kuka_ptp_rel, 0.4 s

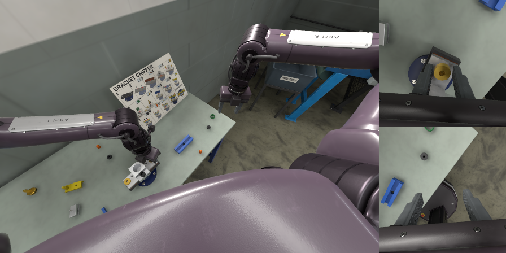R joints 125 61 -126 114 -79 13 -21, 430 -302 232, 0 0 -100, -34 -94 0, 65. L joints 92 30 -115 116 -68 -8 -44, 362 94 93, 0 0 -100, -62 -78 0, 32. Torso joints 802. Base. Camera 123 -22 680, 52 -16 -84, -30 -96 0

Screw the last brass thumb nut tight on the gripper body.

R: PTP_REL {A1 0.21, A2 0.00, A3 0.09, A4 -0.01, A5 -0.22, A6 0.20, A7 -0.03}
L: PTP_REL {A1 -4.05, A2 1.61, A3 4.97, A4 -0.31, A5 -4.04, A6 -2.00, A7 46.41}
SET_torso({t1 -1.8})
